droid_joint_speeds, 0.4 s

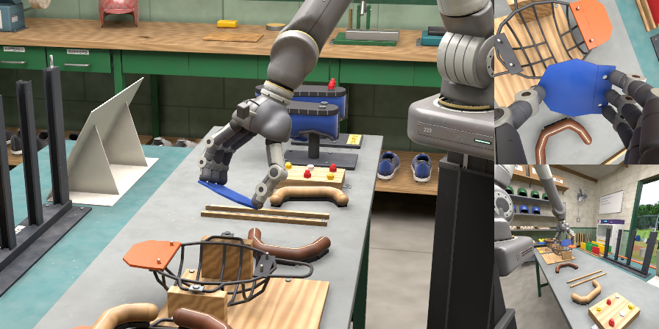R joints 10 21 -14 125 28 10 32, 572 -208 204, 42 -17 -89, 4 -98 21, 89, tips 0 -59 176, 30 54 178, 0 53 178, -30 53 178. Torso joints 816. Base. Camera 1663 796 746, -71 -63 -32, -67 75 0

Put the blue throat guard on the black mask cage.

[-0.67, 0.16, -0.22, -0.37, -0.74, 0.76, 0.37, 0.51, 0.000, 0.000, 0.000, 0.000, 0.000, 0.000, 0.000, 0.000, 0.000, 0.000, 0.000, 0.000, 0.001, 0.000, 0.000, 0.000]
